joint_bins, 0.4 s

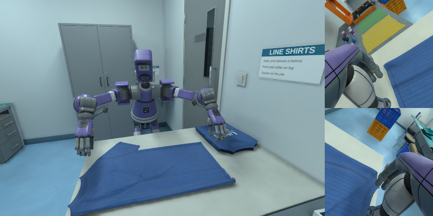R joints 119 49 -70 73 -116 66 -153, 701 -322 952, 9 -1 -100, 99 -5 9, 42, tips 15 19 124, 21 75 126, 4 75 125, -13 76 122. L joints 117 40 -63 66 59 -72 24, 721 281 954, 5 0 -100, -100 -3 -5, 41, tips 15 -19 124, 21 -75 125, 4 -75 125, -13 -76 122. Torso joints 312. Base. Camera 1365 -113 1334, -94 19 -30, 20 98 -2

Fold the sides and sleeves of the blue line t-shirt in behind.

128 126 128 123 128 127 126 110 128 128 128 128 128 128 128 128 128 128 128 128 128 125 128 123 128 129 126 110 128 128 128 128 128 128 128 128 128 128 128 128 128 58 128 128
